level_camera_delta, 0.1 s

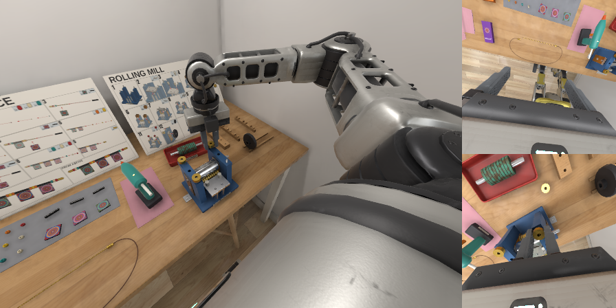R -63 324 357, 0 100 0, 91 0 41, 21. L -353 106 18, 0 100 0, 76 0 65, 110. Base. Head -40 46. Camera 456, 0 72 69, 100 0 0

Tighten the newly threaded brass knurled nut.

R500500500500554500479 L500498501500500500500 B500500500
